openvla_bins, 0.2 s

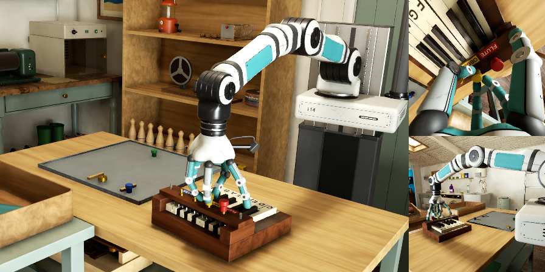R 11 137 1167, -5 96 27, -69 16 -70, 20, tips 0 -18 145, 90 -29 145, 10 15 145, -10 15 146, -89 -29 145. Base. Camera 1358, 5 -96 -26

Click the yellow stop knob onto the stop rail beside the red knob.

128 119 126 128 128 128 38 128 126 128 128 128 128 129 129 128 127 130 127 128 128 128 128 128 128
